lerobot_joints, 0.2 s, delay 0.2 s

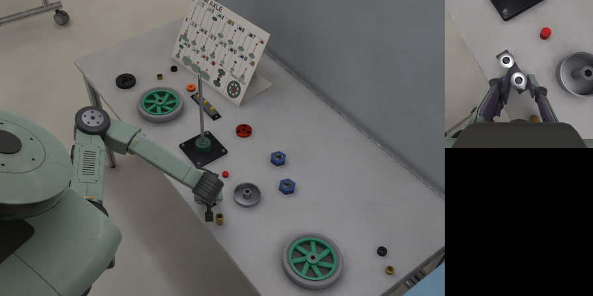R joints -50 98 104 131 119 91 56, 665 -7 31, 39 32 -87, 63 -77 0, 33. Torso joints 607. Base. Camera -62 -613 1334, 53 40 -75, 60 -80 0
{"j1.pos": -49.7, "j2.pos": 97.6, "j3.pos": 104.3, "j4.pos": 131.5, "j5.pos": 119.3, "j6.pos": 90.6, "j7.pos": 56.1, "grip.pos": 28, "t1.pos": 606.5, "forward.pos": 0.0, "left.pos": 0.0, "turn_left.pos": 0.0}

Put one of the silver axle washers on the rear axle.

{"j1.pos": -49.8, "j2.pos": 97.9, "j3.pos": 103.9, "j4.pos": 131.6, "j5.pos": 118.8, "j6.pos": 90.8, "j7.pos": 56.2, "grip.pos": 20, "t1.pos": 606.5, "forward.pos": 0.0, "left.pos": 0.0, "turn_left.pos": 0.0}
